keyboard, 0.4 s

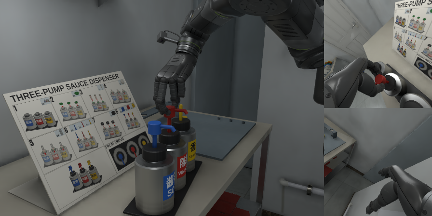R 651 51 1509, 0 100 0, -82 0 57, 96, tips 15 -12 123, 21 106 124, 4 106 125, -13 107 122, -28 104 102. L 18 205 727, 1 100 1, 61 -1 80, 23, tips 15 -25 124, 24 -63 126, 6 -63 125, -10 -43 56, -22 -42 51. Base. Camera 421, 0 27 96, 100 0 0

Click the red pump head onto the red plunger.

L> f3 i1 j1 x16 thumb 4 -25 -16 index -2 13 -7 middle -1 12 -7
